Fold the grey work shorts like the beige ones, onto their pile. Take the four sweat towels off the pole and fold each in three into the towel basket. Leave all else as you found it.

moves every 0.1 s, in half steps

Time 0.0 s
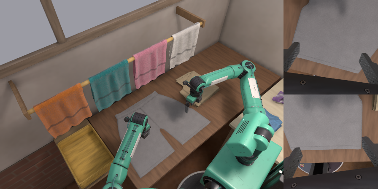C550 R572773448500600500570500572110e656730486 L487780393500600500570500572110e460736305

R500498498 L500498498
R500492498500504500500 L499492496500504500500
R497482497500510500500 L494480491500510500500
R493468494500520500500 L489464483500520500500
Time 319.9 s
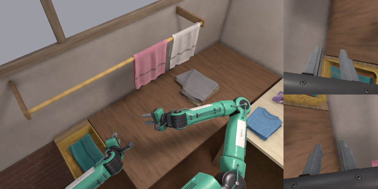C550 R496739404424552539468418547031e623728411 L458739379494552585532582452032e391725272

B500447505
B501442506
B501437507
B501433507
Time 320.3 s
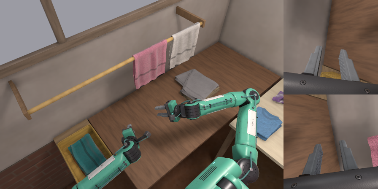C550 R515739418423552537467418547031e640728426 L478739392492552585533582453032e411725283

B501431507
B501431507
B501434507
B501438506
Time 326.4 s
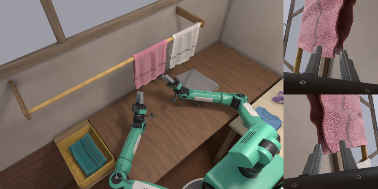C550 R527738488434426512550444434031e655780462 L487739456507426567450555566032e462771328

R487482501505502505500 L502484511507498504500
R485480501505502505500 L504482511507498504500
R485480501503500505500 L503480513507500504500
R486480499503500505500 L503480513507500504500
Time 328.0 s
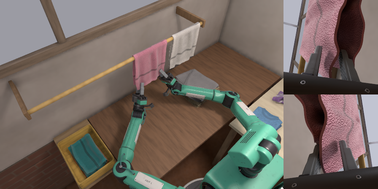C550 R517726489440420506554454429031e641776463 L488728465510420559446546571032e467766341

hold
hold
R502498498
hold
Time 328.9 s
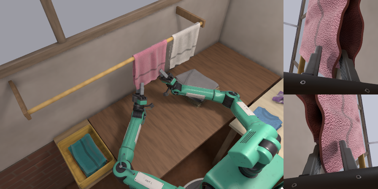C550 R518726489440420506554454429031e641776463 L488728465510420559446546571032e467766341

hold
hold
hold
hold
hold
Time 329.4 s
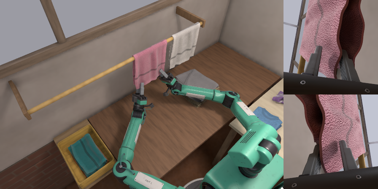C550 R518726489440420506554454429031e641776463 L488728465510420559446546571032e467766341

R500498500502500500490 L500498500500500502468
R500500502502500500490 L498498500
R498500502500500500490 L498500502502500500500
R496500499500500500490 L498500502
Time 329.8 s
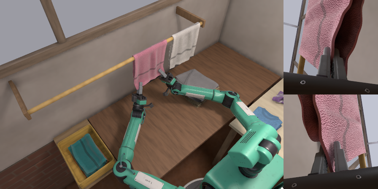C550 R517726490441420506554455429012e640775463 L487728465511420559446545571003e467766341

R496500501500500500494 L498500502
R498500502502500500494 L498500500
L500500500
hold
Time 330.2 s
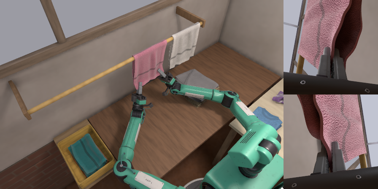C550 R516727490441420505554455429006e639775463 L487729466511420559446545571003e467766342

hold
hold
R500500498
hold
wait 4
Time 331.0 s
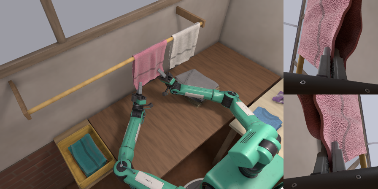C550 R516727490441420505554455429006e639775463 L487729466511420559446545571003e467766342

R502500498500500500511
hold
hold
hold
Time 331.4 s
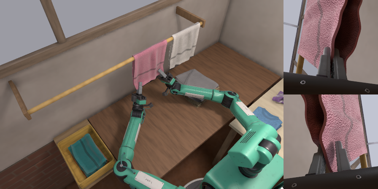C550 R516727491441420505554455429017e639775463 L487729466511420559446545571003e467766342

hold
hold
R504496493 L504498493
R509496486 L509498486
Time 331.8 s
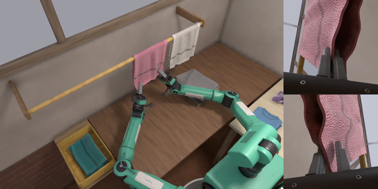C550 R517727490441420505554455429017e640775463 L487729465511420559446545571003e467766342

R514498481 L514498481
R515498479 L515498479
R515498479 L515498479
R515498479 L515498479
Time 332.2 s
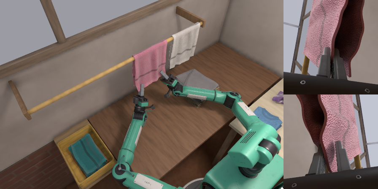C550 R520727486441420506554455429017e643777463 L490729461511420559446545571003e466767339

R517498479 L517498479
R517496479 L517498479
R512498484 L512498484
R506498491 L506498491
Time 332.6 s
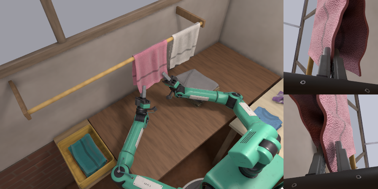C550 R523727483441420506554455429017e647778463 L493729458510420559446545571003e464768336

hold
hold
hold
hold
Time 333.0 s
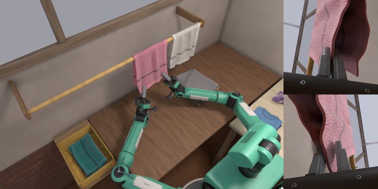C550 R523727483441420506554455429017e647778463 L493729458511420559446545571003e464768336

hold
hold
hold
hold
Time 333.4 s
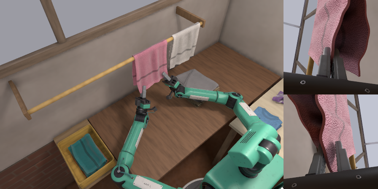C550 R523727483441420506554455429017e647778463 L493729458511420559446545571003e464768336

hold
hold
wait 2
R506504489 L508498490
R514508481 L514496481
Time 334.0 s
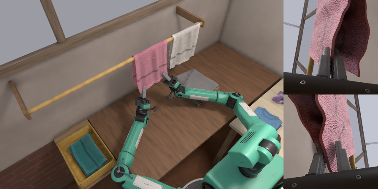C550 R523727482441420506554455429017e647779463 L494729457511420559446545571003e464768336

R517510477 L517496477
R517508479 L515496477
R509506486 L509498486
hold
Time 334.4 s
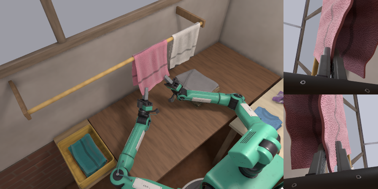C550 R526729478441420506554455429017e651781462 L496728454510420559446545571003e463769333

hold
hold
R502496498
hold
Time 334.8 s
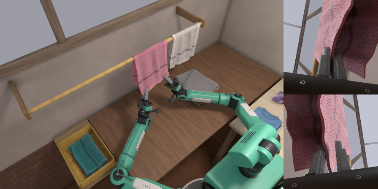C550 R526729478441420506554455429017e651781462 L496728454511420559446545571003e463769333

hold
hold
hold
hold
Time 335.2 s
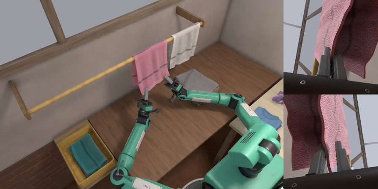C550 R526729478441420506554455429017e651781462 L496728454511420559446545571003e463769333

hold
hold
hold
hold
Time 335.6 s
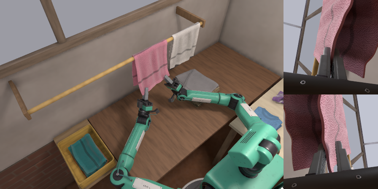C550 R526729478441420506554455429017e651781462 L496728454511420559446545571003e463769333

hold
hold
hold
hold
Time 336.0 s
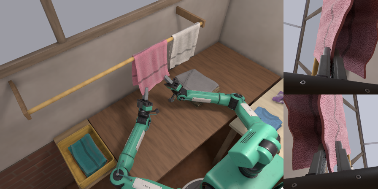C550 R526729478441420506554455429017e651781462 L496728454511420559446545571003e463769333

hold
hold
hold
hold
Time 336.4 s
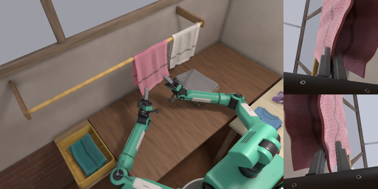C550 R526729478441420506554455429017e651781462 L496728454511420559446545571003e463769333

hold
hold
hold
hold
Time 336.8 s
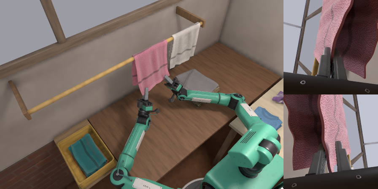C550 R526729478441420506554455429017e651781462 L496728454511420559446545571003e463769333

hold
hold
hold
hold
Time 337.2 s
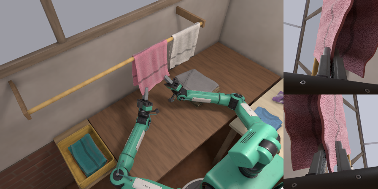C550 R526729478441420506554455429017e651781462 L496728454511420559446545571003e463769333

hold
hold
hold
R500494500
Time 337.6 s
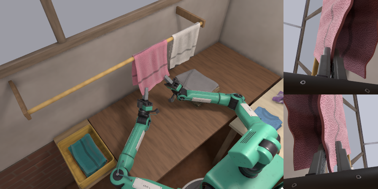C550 R526729478441420506554455429017e651781462 L496728454511420559446545571003e463769333

R498488502
R498486502
R498486502
R498486502
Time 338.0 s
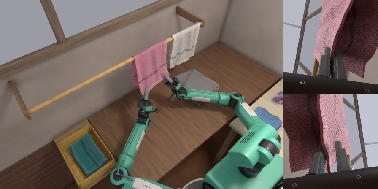C550 R525727479441420505554455429017e650780462 L496728454511420559446545571003e463769333

R498486502
R500490502
hold
hold
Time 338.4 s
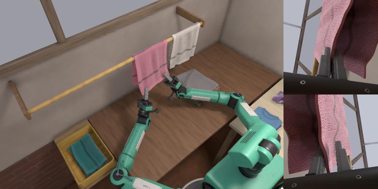C550 R525725480441420505554455429017e649779463 L496728454511420559446545571003e463769333

R500498498500500500482
hold
hold
hold
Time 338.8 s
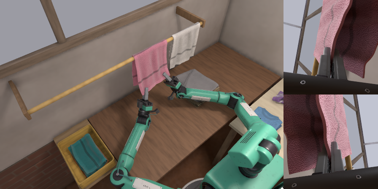C550 R525725480441420506554455429003e649779463 L496728454511420559446545571003e463769333

hold
hold
hold
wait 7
R506498493495500495500 L503494495495500497500
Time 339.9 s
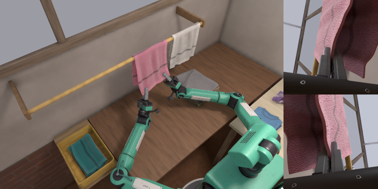C550 R525725480441420506554455429003e649779463 L496728454511420559446545571003e463769333

R509498488490500492500 L506492491490500492500e494496489
R514496481482500488500 L509490486483500486500e492498482
R517496477477500485500e532516495 L512490484479498483500e490500478
R520498476475502482500e536516493 L512492482476498480500
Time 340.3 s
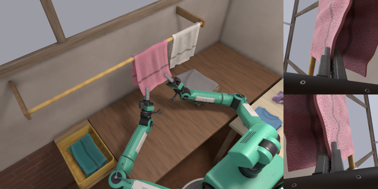C550 R527725477434426515549442435003e655782462 L498727452503426567450557565003e461769329

R520498474475500482500e532512495 L512490480476500480500
R520500474475500482500e529500498 L514492481476500480500
R518500473475500482500 L514494481476500480500
R518498475475500482500 L516498481475500482500
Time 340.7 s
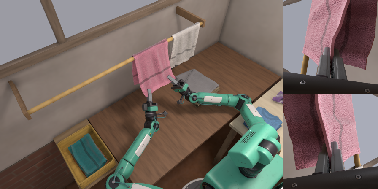C550 R531726472426439528541426447003e662782461 L500726448493440579460574553003e459767324

R518500475474500480500 L515500479475500482500
R520502476474500480500 L515500477476500480500
R520502476476500480500 L518502475474500480500
R520502476476500480500 L518502475473500482500
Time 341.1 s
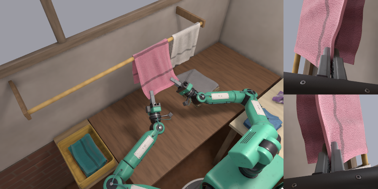C550 R535726467418456537529413461003e669771464 L504726443486456589471588538003e457760321

R520502474474500480500 L518502475473500482500
R520502474474500480500 L518504473476500480500
R520504476476500480500 L520504472476500480500e495456493
R520504476473500482500 L520504472473498482500
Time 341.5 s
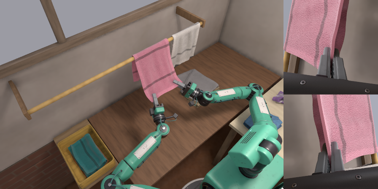C550 R539727462413476544516404478003e674759465 L508727438481475595484596522003e456752319

R520504474473500482500 L520504472473498482500
R520504474476500480500 L518506473476500480500
R518504473476500480500 L516504473476500480500
R518506473474500480500 L518506473473500482500
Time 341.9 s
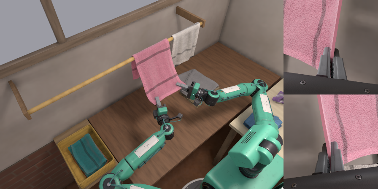C550 R543729457412496547503400496003e676750465 L511728433479496598498600504003e456744318

R520506476476502480500e504454499 L518508473473498482500e502478502
R520508474476502480500 L518510471473498482500e504466501
R518510473476502480500 L516510471475498482500e505458497
R518510473476502480500 L516510471475496482500
